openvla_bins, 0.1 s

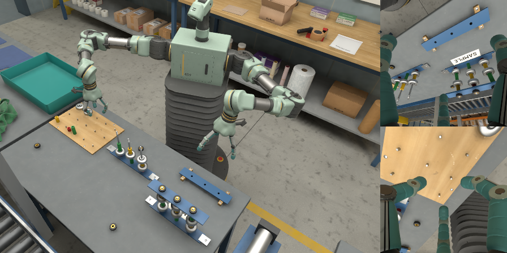R -487 -85 1495, -4 71 70, 60 -54 59, 60, tips 0 -38 146, 33 19 146, -33 19 146. L 112 80 1212, -24 74 62, 79 52 -32, 142, tips 0 82 147, 71 -41 147, -71 -41 147. Base. Camera 1136, 5 -71 -70

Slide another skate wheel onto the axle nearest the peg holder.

117 123 141 128 128 128 107 128 128 128 128 128 128 128 128 128 128 128 128 128 128 128 255 128 128 128 128 128 128 128 128 128 128 128 128
